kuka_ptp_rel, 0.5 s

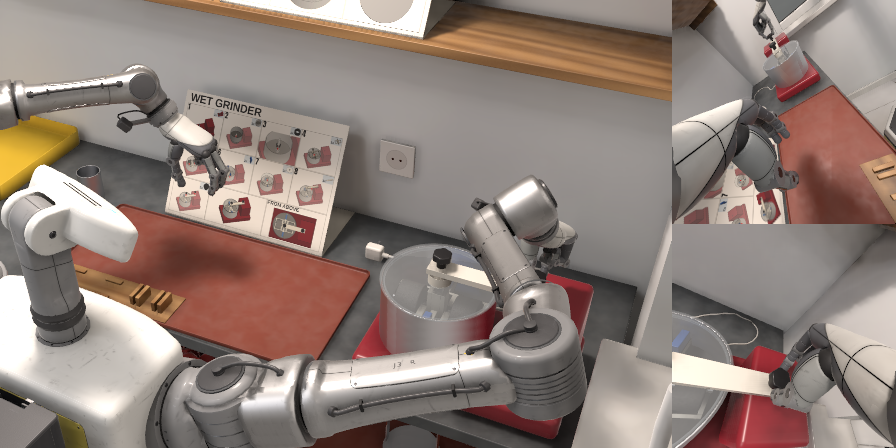R joints 94 91 -93 108 73 -60 61, 665 -480 264, -1 -1 -100, 96 -29 -1, 19, tips 14 24 134, 17 70 135, 7 49 67, -11 47 60. L joints 91 71 -80 97 127 -59 -39, 655 228 239, 0 -1 -100, -22 98 0, 54, tips 13 -16 134, 26 -85 136, 7 -86 136, -11 -44 71. Torso joints 710. Base. Camera -503 -682 1197, 72 37 -59, 46 -89 1

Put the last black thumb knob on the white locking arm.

R: PTP_REL {A1 1.33, A2 -3.19, A3 -2.02, A4 0.35, A5 -4.68, A6 -10.29, A7 18.96}
R: GRIP(3.8)
R: SET_index({index_x 0.0, index_y 1.1, index_z 0.5})
L: PTP_REL {A1 -0.07, A2 -0.04, A3 -0.03, A4 -0.01, A5 -0.03, A6 0.07, A7 -0.03}
L: GRIP(54.1)
SET_torso({t1 0.8})
